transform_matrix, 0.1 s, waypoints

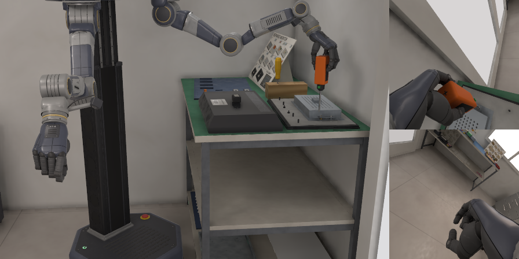R 532 -634 78, 0 0 -100, 73 -69 0, 4, tips 18 33 106, 18 61 108, 7 43 74, -10 40 66, -22 39 60. L 682 440 224, 0 -3 -100, -100 -3 0, 36, tips 17 -21 124, 25 -72 125, 7 -71 125, -10 -43 56, -22 -42 51. Base. Camera 1450 -1200 525, -62 72 -30, 76 65 -1
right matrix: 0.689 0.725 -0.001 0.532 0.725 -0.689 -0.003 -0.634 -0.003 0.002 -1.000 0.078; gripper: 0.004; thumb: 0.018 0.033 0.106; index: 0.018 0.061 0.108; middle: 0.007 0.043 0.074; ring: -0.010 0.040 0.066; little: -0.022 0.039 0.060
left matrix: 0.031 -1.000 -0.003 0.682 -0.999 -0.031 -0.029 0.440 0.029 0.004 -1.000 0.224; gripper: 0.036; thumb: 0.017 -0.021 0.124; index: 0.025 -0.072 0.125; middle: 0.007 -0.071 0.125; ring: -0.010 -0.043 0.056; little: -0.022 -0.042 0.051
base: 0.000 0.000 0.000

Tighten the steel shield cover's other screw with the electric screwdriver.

right matrix: 0.682 0.732 0.003 0.532 0.732 -0.682 -0.002 -0.634 0.001 0.004 -1.000 0.078; gripper: 0.005; thumb: 0.018 0.032 0.107; index: 0.018 0.061 0.107; middle: 0.007 0.044 0.074; little: -0.021 0.039 0.060
left matrix: 0.040 -0.999 -0.004 0.683 -0.999 -0.040 -0.030 0.440 0.030 0.005 -1.000 0.226; gripper: 0.021; thumb: 0.021 -0.060 0.109; index: 0.022 -0.052 0.120; middle: 0.006 -0.053 0.118
base: 0.000 0.000 0.001
